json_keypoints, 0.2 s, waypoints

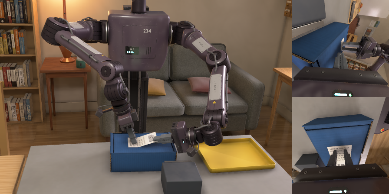R 541 -53 877, 3 34 -94, -100 2 -3, 22. L 571 33 887, -39 -86 -32, -1 -34 94, 0. Base. Camera 1603 -160 1493, -92 13 -38, 12 99 4
{"right": {"points": [537.0, -94.0, 989.6, 561.7, -53.7, 877.3, 519.9, -52.9, 876.2]}, "left": {"points": [617.4, 137.3, 925.4, 570.5, 30.1, 896.9, 570.7, 36.8, 878.1]}, "base": [0.0, 0.0, 0.000]}

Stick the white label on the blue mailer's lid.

{"right": {"points": [536.6, -93.8, 986.3, 560.7, -53.8, 873.8, 518.8, -53.0, 872.9]}, "left": {"points": [618.4, 137.3, 925.1, 571.0, 27.9, 903.4, 571.3, 39.4, 871.4]}, "base": [0.2, 0.2, 0.000]}
